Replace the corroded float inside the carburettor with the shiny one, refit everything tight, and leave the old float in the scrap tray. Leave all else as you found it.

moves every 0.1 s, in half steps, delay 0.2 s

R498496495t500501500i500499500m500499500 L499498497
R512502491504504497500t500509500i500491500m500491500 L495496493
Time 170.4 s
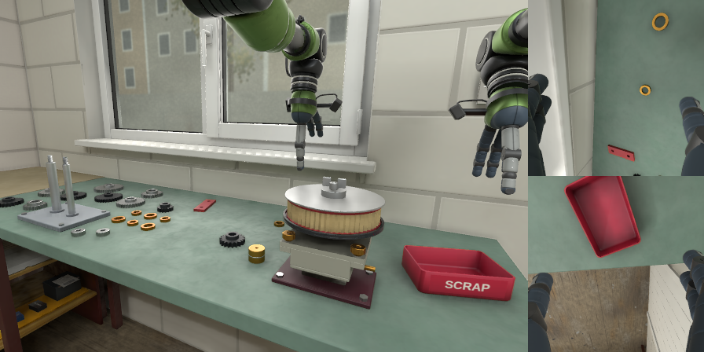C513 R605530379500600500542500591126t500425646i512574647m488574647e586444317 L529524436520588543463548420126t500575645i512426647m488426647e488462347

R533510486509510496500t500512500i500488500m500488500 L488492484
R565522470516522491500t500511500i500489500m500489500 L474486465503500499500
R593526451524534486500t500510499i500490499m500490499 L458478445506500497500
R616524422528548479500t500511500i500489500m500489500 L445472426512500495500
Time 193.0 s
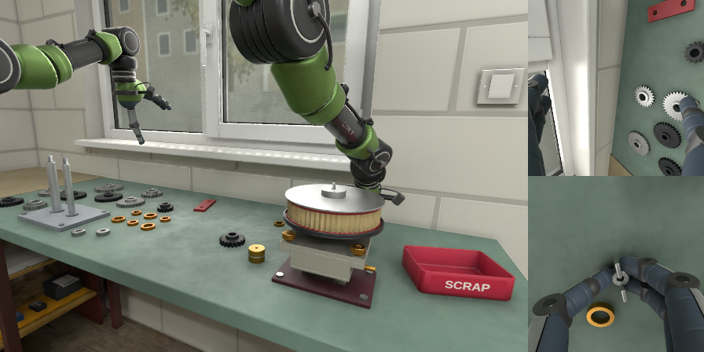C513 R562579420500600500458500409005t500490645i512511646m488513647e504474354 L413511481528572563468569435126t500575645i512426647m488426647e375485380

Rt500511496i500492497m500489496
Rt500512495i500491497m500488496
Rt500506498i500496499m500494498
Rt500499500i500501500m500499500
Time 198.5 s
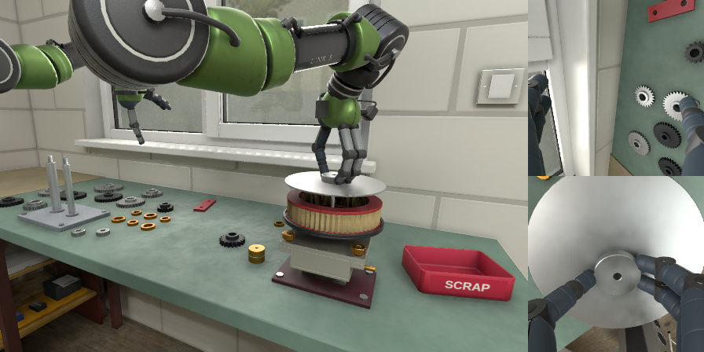C513 R533528387500600500543500410037t500473644i512527646m488527646e471486321 L413511481528572563468569435126t500575645i512426647m488426647e375485380

R391504524500494500500
R373520528502492501500
R364524530502492501500
R362526531502492501500
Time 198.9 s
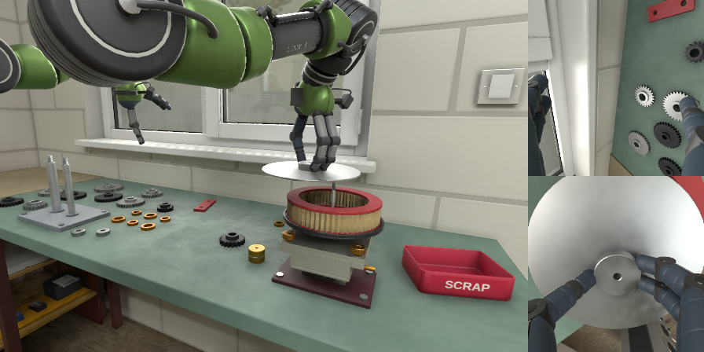C513 R520526390500600499545499411037t500473644i512527646m488527646e467486317 L413511481528572563468569435126t500575645i512426647m488426647e375485380

R360528530502492501500
R360528530502492501500
R360526530502492501500
R360526530502492501500
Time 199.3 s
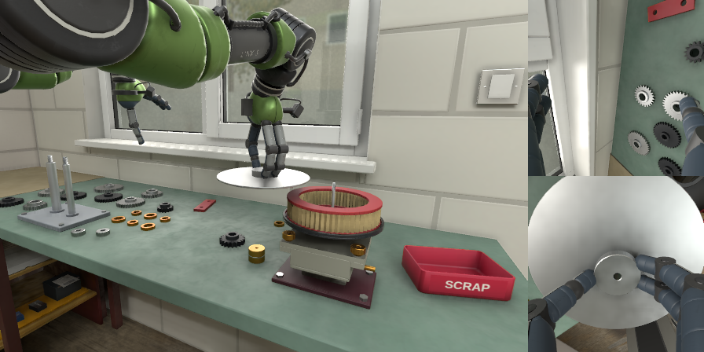C513 R497531395500600500549500413037t500473644i512527646m488527646e462485307 L413511481528572563468569435126t500575645i512426647m488426647e375485380

R360528530502492501500
R363534529502492501500
R364540530502492501500
R369552530502492501500
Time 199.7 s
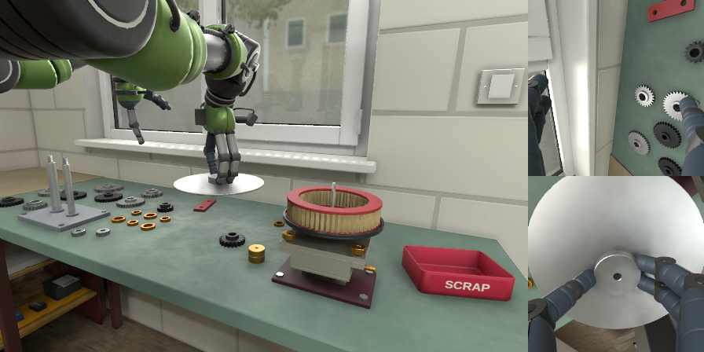C513 R474536400501600500553499415037t500473644i512527646m488527646e466484300 L413511481528572563468569435126t500575645i512426647m488426647e376485380

R379568529501494503500
R401590523501494503500
R425610516
R454626509
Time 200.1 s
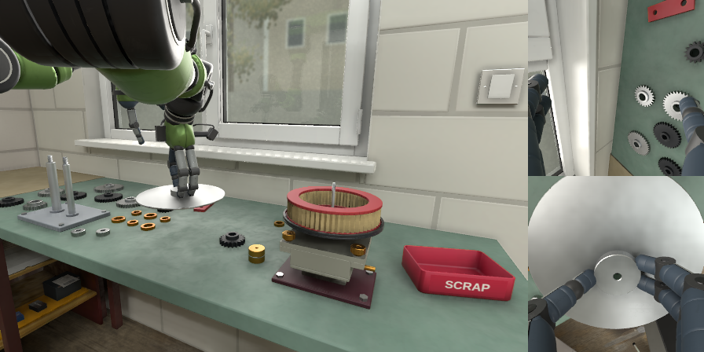C513 R451548405500600500557500418037t500473644i512527646m488527646e473485306 L413511481528572563468569435126t500575645i512426647m488426647e376485380

R477630504
R493616501
R501596498
R501568498
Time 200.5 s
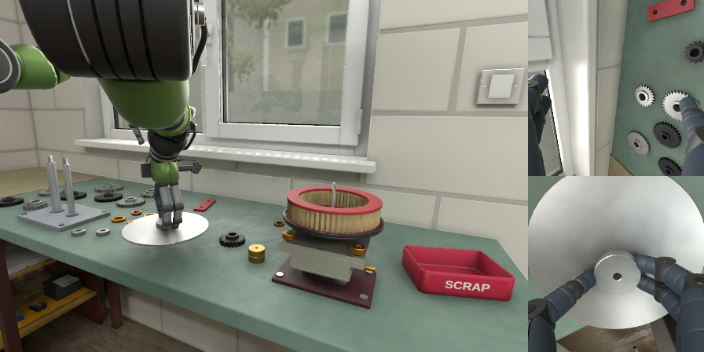C513 R446568406500600500558500418037t500473644i512527646m488527646e473486312 L413511481528572563468569435126t500575645i512426647m488426647e376485380

R501546498
R501524498
hold
hold
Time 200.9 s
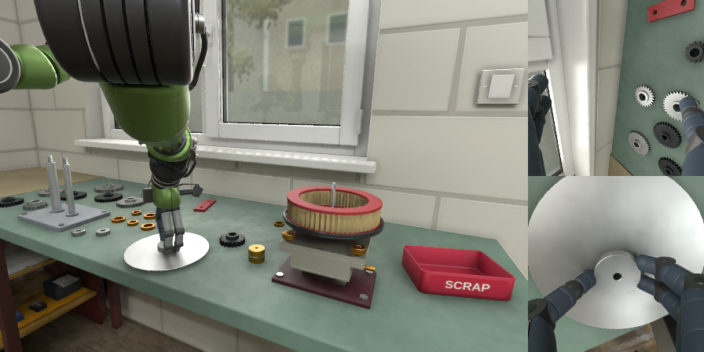C513 R446578406500600500558500418037t500473644i512527646m488527646e473486315 L413511481528572563468569435126t500575645i512426647m488426647e375485380

hold
R499502497t500515496i500487497m500487497
R498504499t500505499i500496499m500495499
Rt500499500i500501500m500501500
R499502497t500498500i500502500m500502500
Rt500497500i500504500m500504500
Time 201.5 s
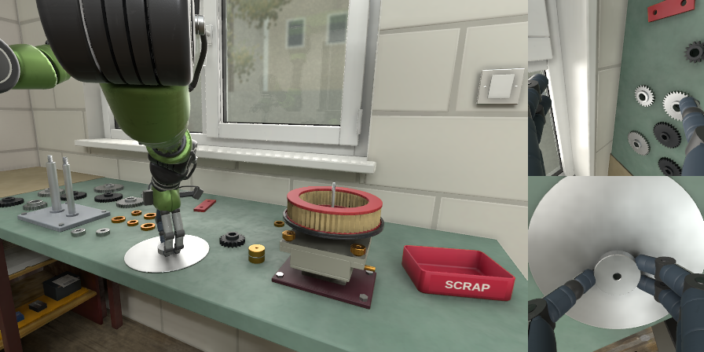C513 R446578407500600500558500418038t500472645i512527646m488528646e472486316 L413511481528572563468569435126t500575645i512426647m488426647e375485380

R500498496t500496500i500505500m500505500
R500484496t500487500i500514500m500514500
R500466496i500516500m500516500
R501432498i500510500m500510500
R501402498t500496500m500503500
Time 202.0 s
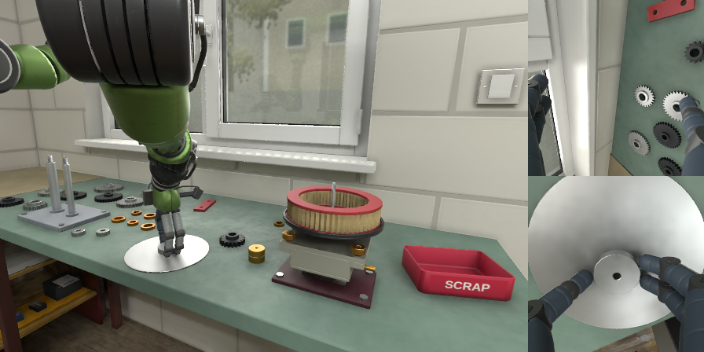C513 R446577406500600500558500418056t500463645i512536646m488536646e473486315 L413512481528572563468569435126t500575645i512426647m488426647e376485380

R508380498
R520374493500502500500i500499500
R549382486500506500500
R581398478498510499500
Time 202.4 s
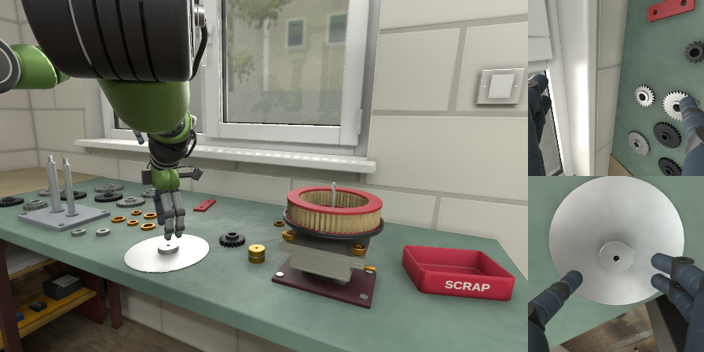C513 R446562406499600500558501418069t500457645i512543646m488543646e474485309 L413511481528572563468569435126t500575645i512426647m488426647e375485380

R607420472498512499500
R625438468498514499500
R633454466500514500500
R638466465501516498500
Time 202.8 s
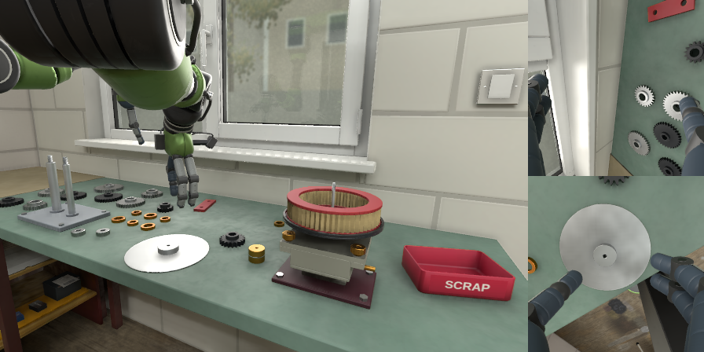C513 R457547404499600500554501416069t500457645i512542646m488543646e472484303 L413511481528572563468569435126t500575645i512426647m488426647e376485380

R638472465501516498500
R640476465499516497500
R641476464499516497500
R643478465498516499500
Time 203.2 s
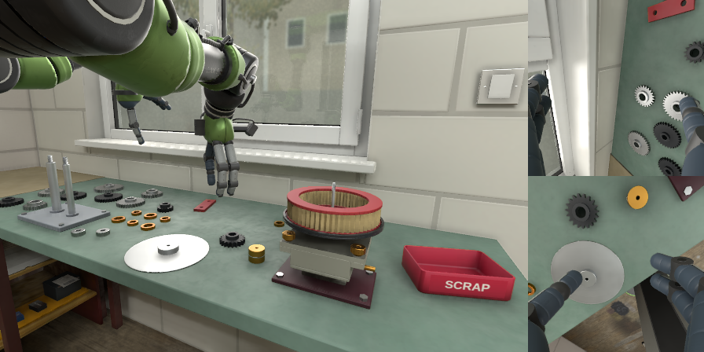C513 R479540399499600501546501411068t500457645i512542646m488543646e465483299 L413511481528572563468569435126t500575645i512426647m488426647e376485380

R643478465498516499500
R643478465498516499500
R643478465499516497500
R638478465499516497500
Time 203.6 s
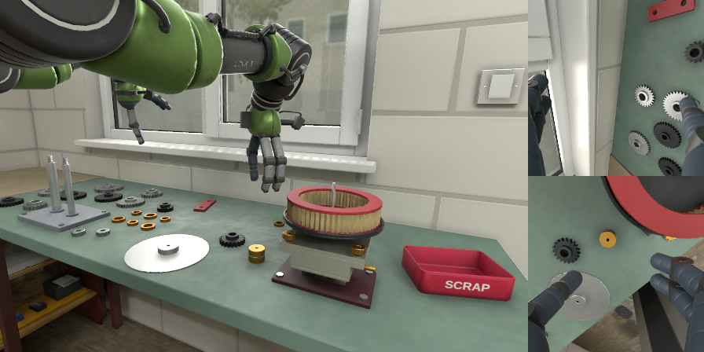C513 R505535393499600500537501407068t500457645i512542646m488543646e461485309 L413511481528572563468569435126t500575645i512426647m488426647e376485380

R622488469499514497500
R599504475498512499500
R566534484
R537558491
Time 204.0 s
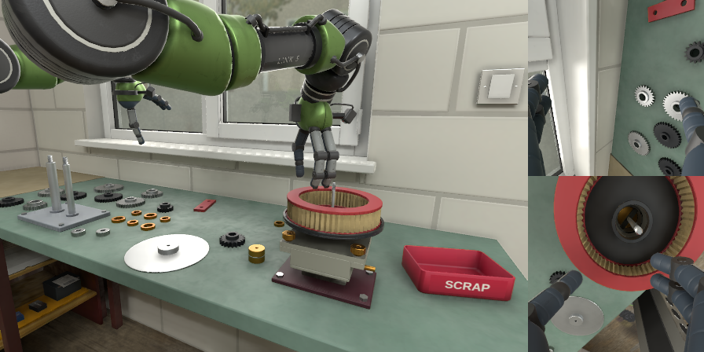C513 R527533388500600501529501404068t500457645i512542646m488543646e466486317 L413511481528572563468569435126t500575645i512426647m488426647e375485380

R515566494
R504556497
R499534497
hold
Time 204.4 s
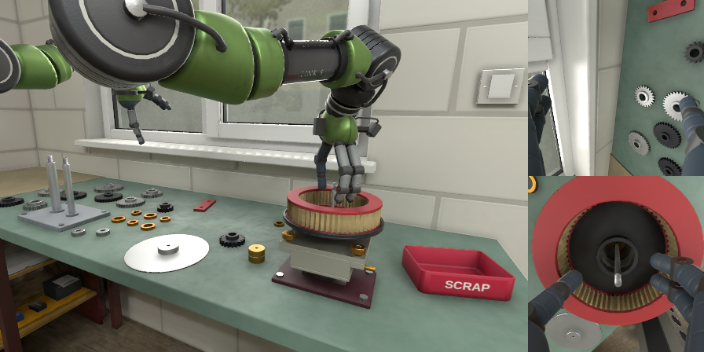C513 R534541386499600500527500404068t500457645i512542646m488543646e469486319 L413511481528572563468569435126t500575645i512426647m488426647e375485380

hold
hold
hold
R498514499t500505500i500495500m500495500
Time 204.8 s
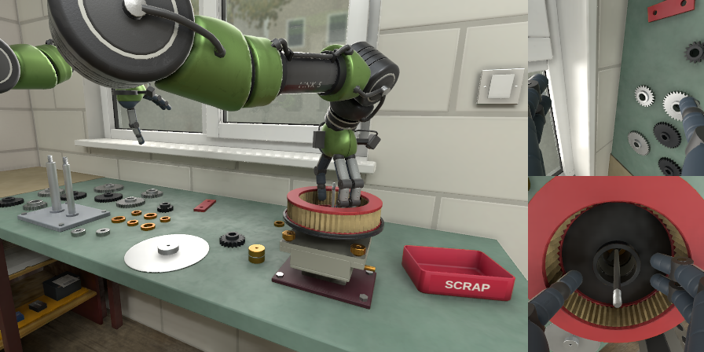C513 R534545386500600500527500404068t500457645i512542646m488543646e468486319 L413511481528572563468569435126t500575645i512426647m488426647e375485380

R499526497
R499530497t500505500i500495500m500495500
R499524497t500505500i500495500m500495500
R498514499503502499500t500505500i500495500m500495500
Rt500505500i500495500m500495500
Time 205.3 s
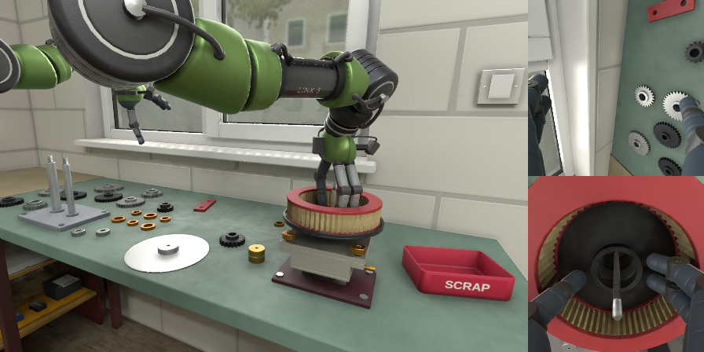C513 R534548386500600500527500404059t500461645i512538646m488538646e469486319 L413511481528572563468569435126t500575645i512426647m488426647e375485380

R498502499t500505500i500495500m500495500
R499502497500500500500t500505500i500495500m500495500
Rt500499500i500501500m500495500
Ri500501500m500495500
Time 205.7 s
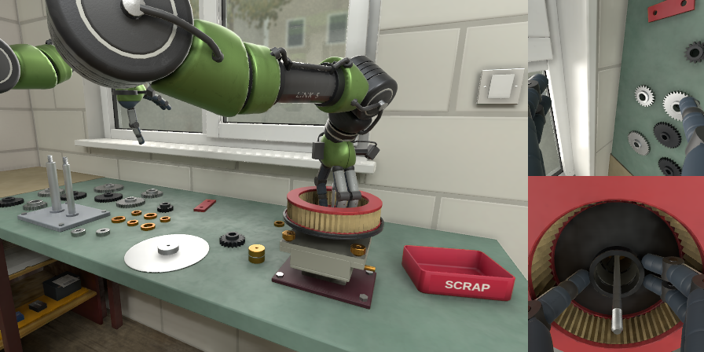C513 R534549386500600501526501403051t500466645i512533646m488534646e468486319 L413511481528572563468569435126t500575645i512426647m488426647e375485380

Rt500501500i500499500m500500501
R498500499t500509498i500494499m500495499
R498488499t500517496i500488498m500490498
R498468499t500521495i500484497m500485497
R501432498
R501398498t500519495i500483496m500484496
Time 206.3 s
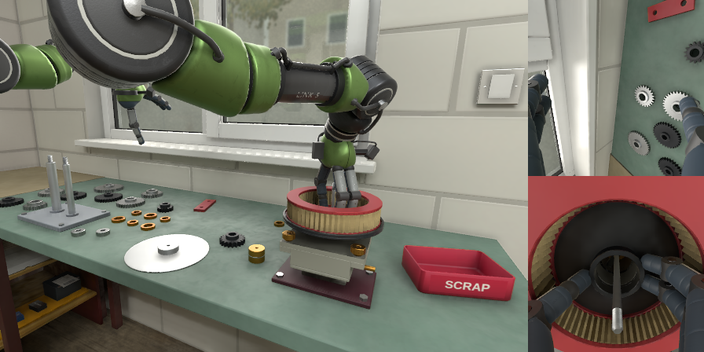C513 R534548386500600500526500404047t500468645i512533646m488532646e468486319 L413512481528572563468569435126t500575645i512426647m488426647e376485380

R499374497
R499368497
R507386488
R520416477
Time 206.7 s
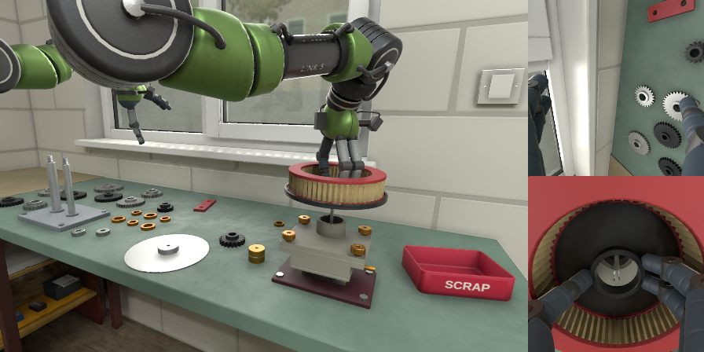C513 R534533386500600501526500404046t500469645i512533646m488532646e468486319 L413511481528572563468569435126t500575645i512426647m488426647e375485380

R543456455
R564490435
R583512416
R592524404
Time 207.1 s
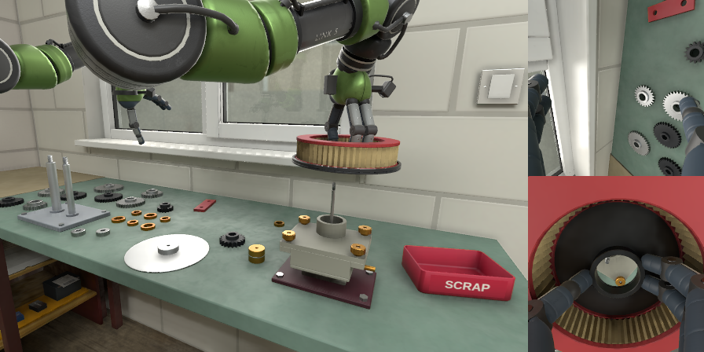C513 R540521380500600501526501403046t500469645i512533646m488532646e472486322 L413511481528572563468569435126t500575645i512426647m488426647e375485380

R598528401
R599530399
R599530399
R597532398
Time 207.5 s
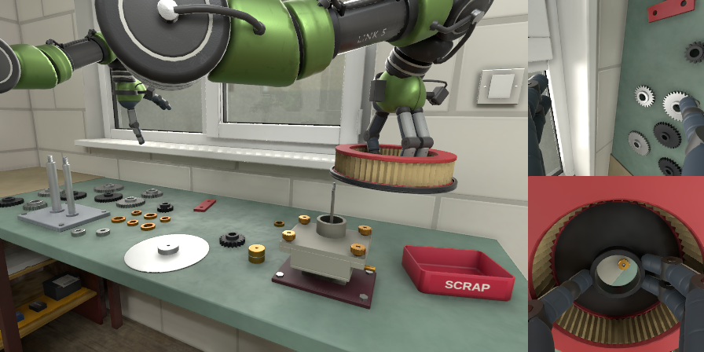C513 R556526365499600501526501403046t500469645i512533646m488532646e479486324 L413511481528572563468569435126t500575645i512426647m488426647e375485380

R596540400
R592550404
R585566412
R575584423
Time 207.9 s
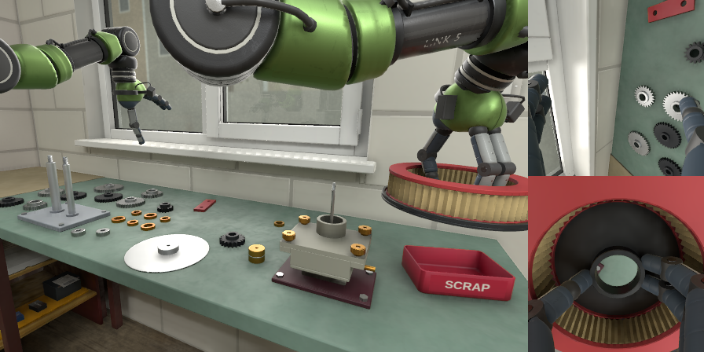C513 R573533349499600501526501404046t500469645i512533646m488532646e492484323 L413511481528572563468569435126t500575645i512426647m488426647e375485380

R555604441
R536622460
R516632479
R505632491
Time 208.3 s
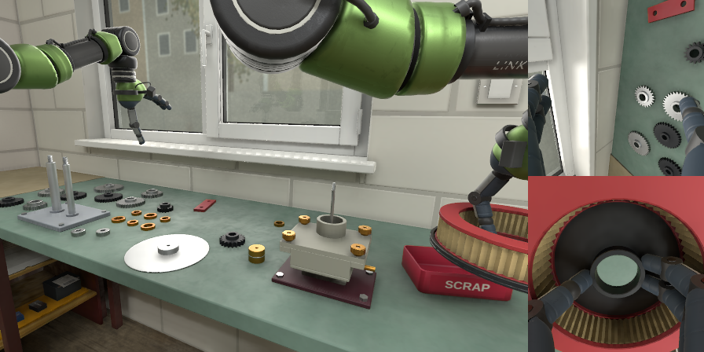C513 R583547339499600501526501403046t500469645i512533646m488532646e501481321 L413511481528572563468569435126t500575645i512426647m488426647e375485380

R499616497
R496594500
R497566501
R496542500
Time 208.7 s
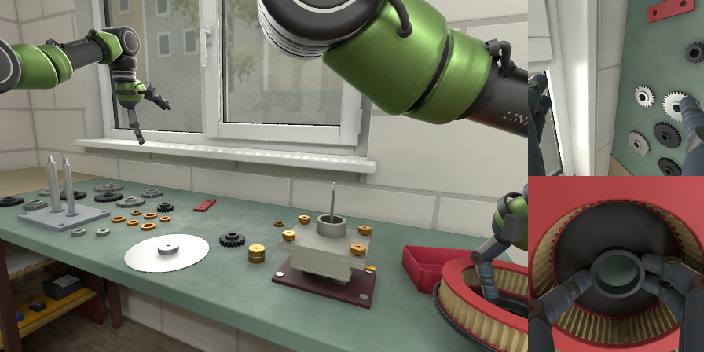C513 R585568337499600501526501403046t500469645i512533646m488532646e510478321 L413511481528572563468569435126t500575645i512426647m488426647e375485380

R497522501
R496508500
hold
hold
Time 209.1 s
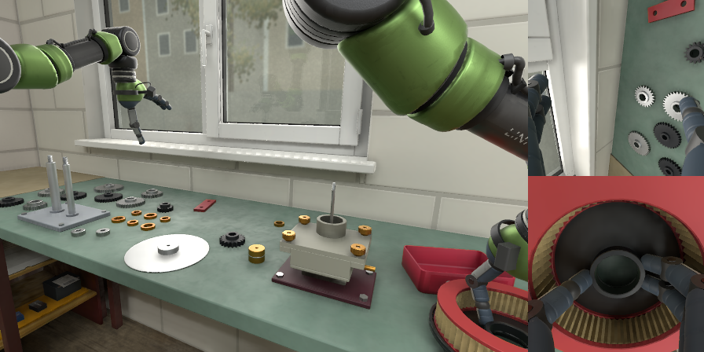C513 R585576337500600500526500403046t500469645i512532646m488531646e516475321 L413511481528572563468569435126t500575645i512426647m488426647e375485380

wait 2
R496502498t500509498i500491499m500492499
R496504498t500501500i500500501m500500501
Rt500499500i500502500m500502500
R496504500t500498500i500503500m500503500
R496502500t500497500i500504500m500504500
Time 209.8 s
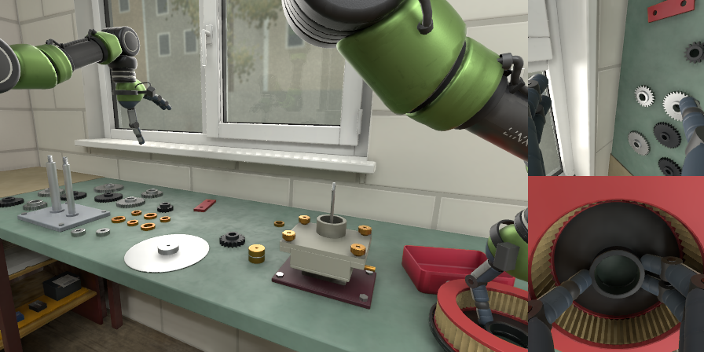C513 R585576337500600500526500403048t500467645i512533646m488532646e516475321 L413511481528572563468569435126t500575645i512426647m488426647e375485380

R496498500t500498500
R496486498t500498500
R496470498i500503500m500503500
R498440499i500501500
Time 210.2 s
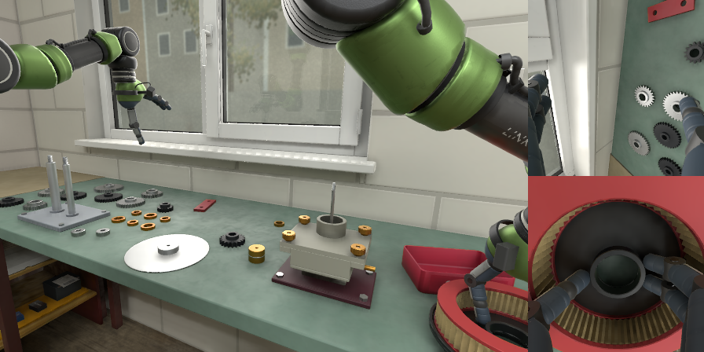C513 R585576337500600500526500404053t500465645i512535646m488535646e516475321 L413511481528572563468569435126t500575645i512426647m488426647e375485380

R493416501t500499500m500501500
R482410508500506500500i500499500
R463420518500512500500
R436444538500524500500
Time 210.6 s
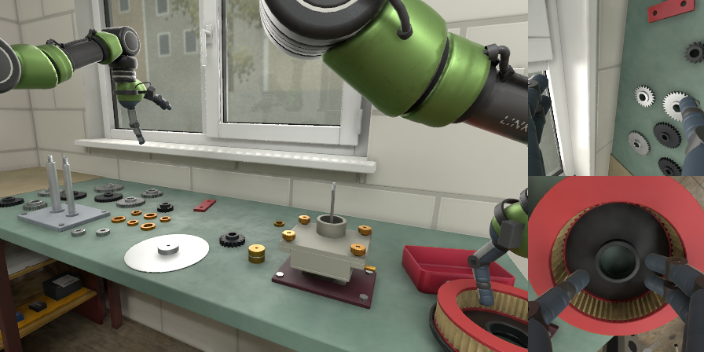C513 R584564337500600500526500403056t500464645i512537646m488537646e508479321 L413511481528572563468569435126t500575645i512426647m488426647e375485380

R411462554500532500500
R391474565500540500500
R382478569502544501500
R378478572502544501500
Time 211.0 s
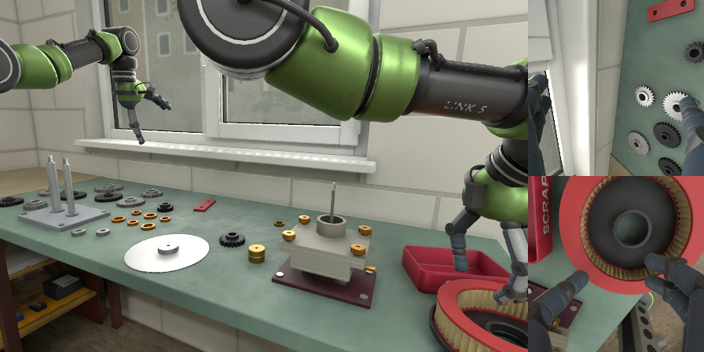C513 R575557343500600500513500401056t500463645i512537646m488537646e495483322 L413511481528572563468569435126t500575645i512426647m488426647e375485380

R378480572502544501500
R384482569500542500500
R395484561501540498500
R419486547503530499500
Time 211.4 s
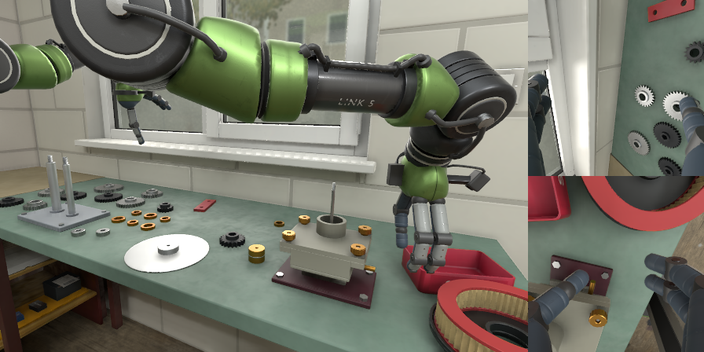C513 R555554355500600500488500401056t500463645i512537646m488537646e471486321 L413511481528572563468569435126t500575645i512426647m488426647e375485380

R443490533503522499500
R468494517
R484498507
hold
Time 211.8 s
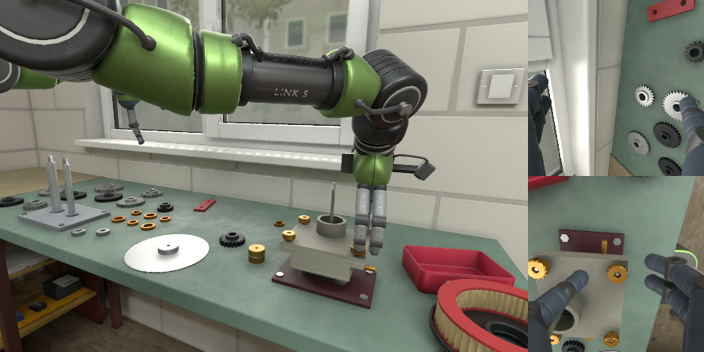C513 R542552363500600500471500404056t500463645i512537646m488537646e457485316 L413511481528572563468569435126t500575645i512426647m488426647e376485380

hold
hold
R496504498499502502500t500504500i500495500m500495500
R495508497499504502500
R496514498i500495500
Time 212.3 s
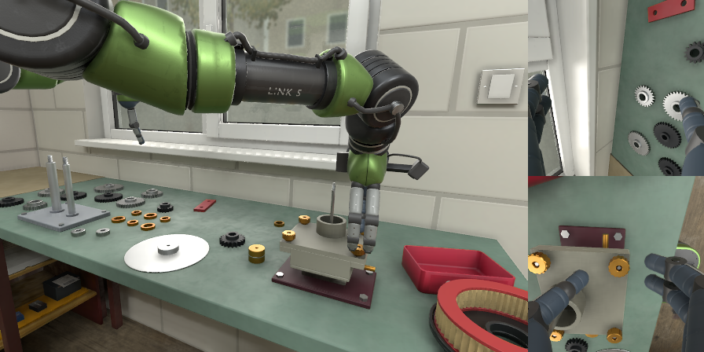C513 R541552364500600500469500405055t500464645i512536646m488536646e456485315 L413511481528572563468569435126t500575645i512426647m488426647e376485380

R496518498t500504500i500495500m500495500
R499520497t500504500i500495500m500495500
R499520497t500504500i500495500
R501516498t500504500i500495500m500496500
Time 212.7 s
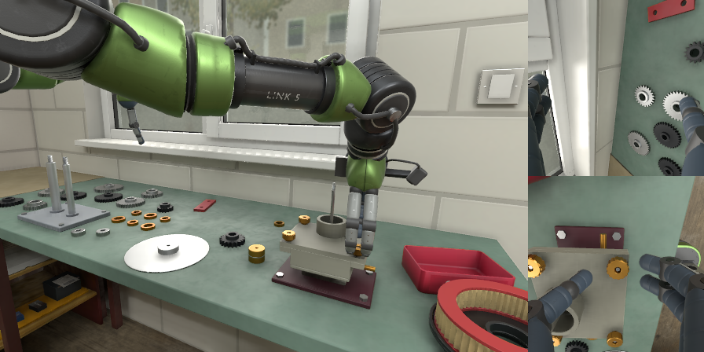C513 R540554364499600500468500405046t500468645i512531646m488531646e456485315 L413511481528572563468569435126t500575645i512426647m488426647e376485380

R498512499t500504500i500495500m500496500
Rt500504500i500495500m500496500
Rt500504500i500495500m500496500
Rt500504500i500495500m500496500
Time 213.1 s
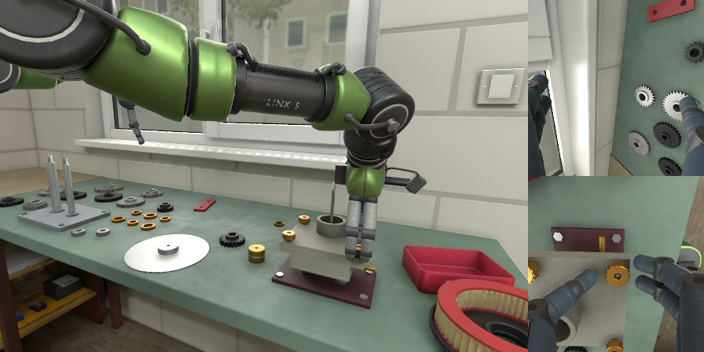C513 R540557363499600500468500405036t500473645i512525646m488526646e456485315 L413511481528572563468569435126t500575645i512426647m488426647e376485380

Ri500496500m500496500
Rt500504500i500496500m500496500
Ri500496500m500496500
Rt500503500i500496500m500496500
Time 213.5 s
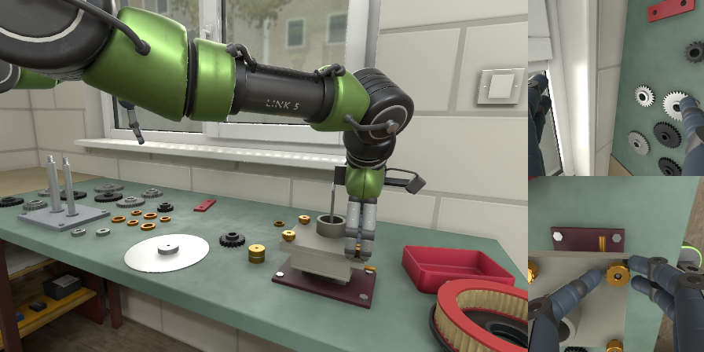C513 R540557364500600500468500405027t500477645i512520646m488522646e456485315 L413511481528572563468569435126t500575645i512426647m488426647e376485380

Rt500503500i500495500m500496500
Rt500503501i500501500m500496500
Rt500503501i500501500m500496501
Rt500504500m500496500
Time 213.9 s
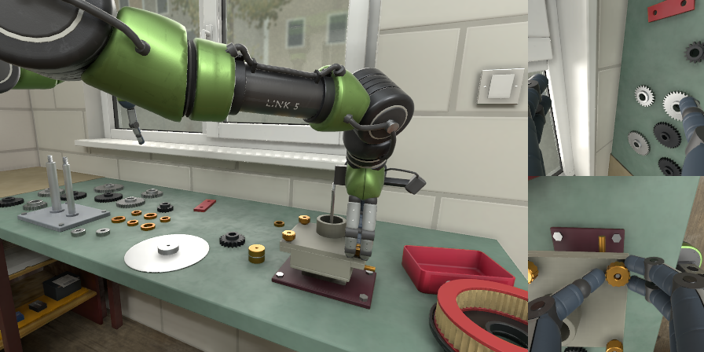C513 R540557363500600500468500405019t500481645i512517647m488517646e456485315 L413511481528572563468569435126t500575645i512426647m488426647e376485380

Rt500505500m500501500
Rt500505498i500495498m500495498
R501500498500494500500t500515493i500486495m500486494
R502500496500462500500t500525487i500478491m500477490
R504500497500424500500t500527485i500477490m500477489
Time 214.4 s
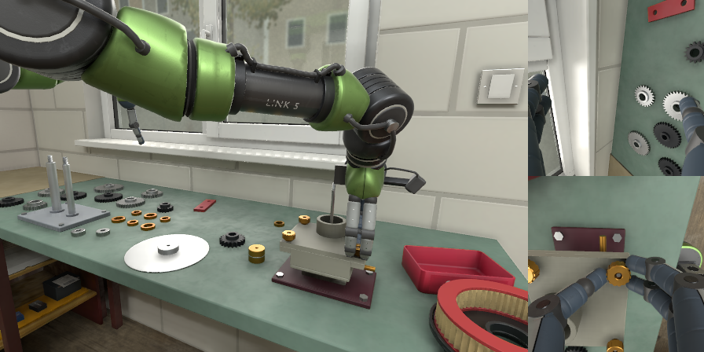C513 R540557364500600500468500405016t500484645i512518647m488516647e456485315 L413511481528572563468569435126t500575645i512426647m488426647e376485380

R505498498501396498500
R504498500503382499500m500479491
R504498500503378499500
R504498502502382501500
